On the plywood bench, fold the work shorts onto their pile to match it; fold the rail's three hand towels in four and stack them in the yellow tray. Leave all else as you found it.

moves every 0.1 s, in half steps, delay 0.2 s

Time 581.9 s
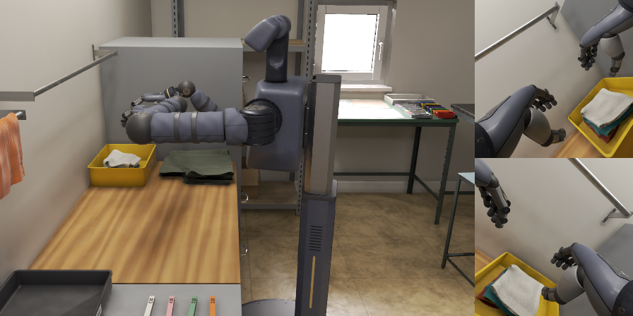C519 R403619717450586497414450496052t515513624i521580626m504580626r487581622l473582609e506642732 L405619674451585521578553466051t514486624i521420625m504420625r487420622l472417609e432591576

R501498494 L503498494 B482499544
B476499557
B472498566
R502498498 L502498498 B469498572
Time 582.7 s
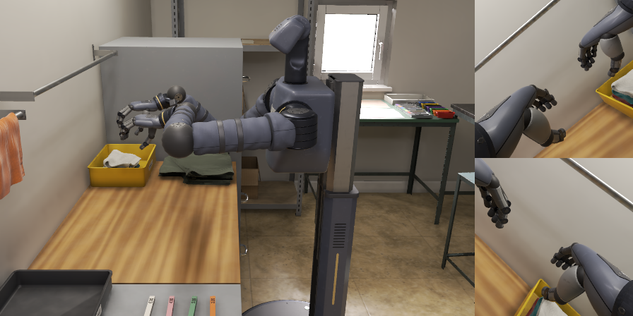C519 R399619668453587482419450470052t515513624i521580626m504580626r487581622l473582609e493642712 L415619629448585505584553491051t514486624i521420625m504420625r487420622l472417609e474591540

L500500502 B477498556
B481499542
R499502504 B487499527
R499502506 B494499512
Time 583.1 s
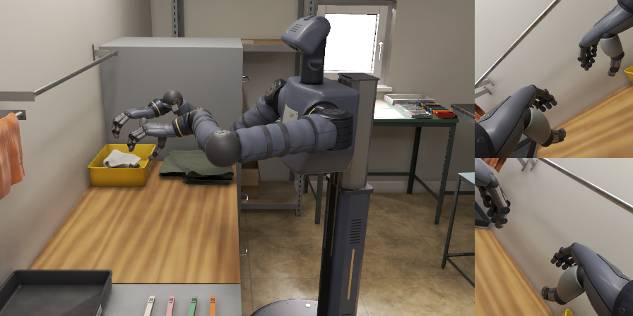C519 R404619639457587474426450456052t515513624i521580626m504580626r487581622l473582609e488642701 L427619602447585496585553507051t514486624i521420625m504420625r487420622l472417609e499591528

R497502506 L495502503
hold
L498502502
hold
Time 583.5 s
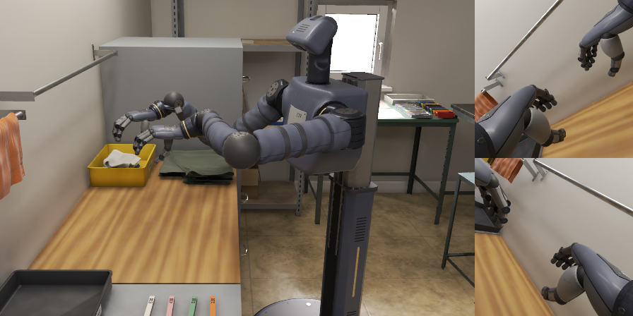C519 R406619634458586473427450453052t515513624i521580626m504580626r487581622l473582609e488642700 L430619599448585494584553510051t514486624i521420625m504420625r487420622l472417609e502591527

hold
hold
R500500500
hold
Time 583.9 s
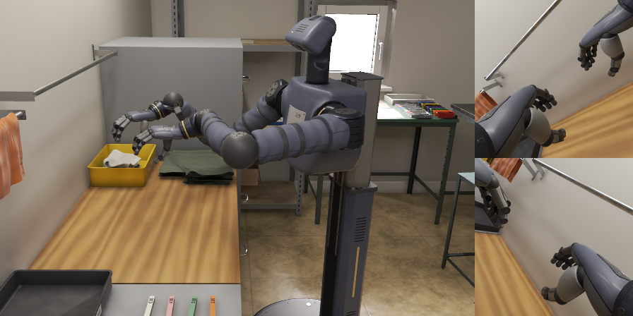C519 R406619635458586473427450453052t515513624i521580626m504580626r487581622l473582609e488642700 L430619599448585494584553510051t514486624i521420625m504420625r487420622l472417609e502591527

hold
B500500500
hold
hold
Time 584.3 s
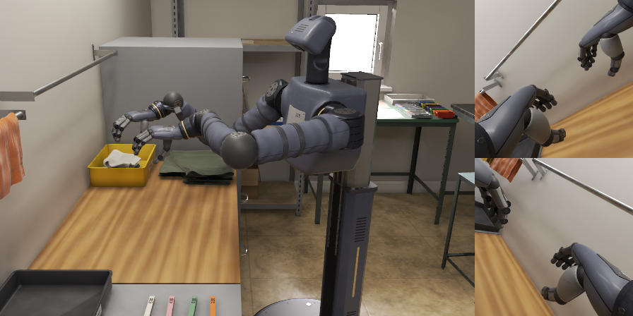C519 R406619635458586473427450453052t515513624i521580626m504580626r487581622l473582609e488642700 L430619599448585494584553510051t514486624i521420625m504420625r487420622l472417609e502591527

hold
hold
hold
hold
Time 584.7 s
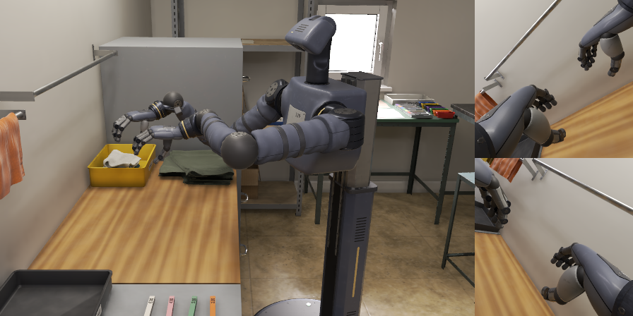C519 R406619635458587473427450453052t515513624i521580626m504580626r487581622l473582609e488642700 L430619599448585494584553510051t514486624i521420625m504420625r487420622l472417609e502591527

hold
hold
hold
hold
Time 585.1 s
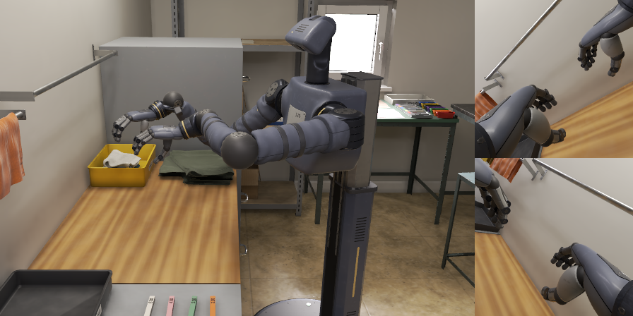C519 R406619635458587473427450453052t515513624i521580626m504580626r487581622l473582609e488642700 L430619599448585494584553510051t514486624i521420625m504420625r487420622l472417609e502591527

done
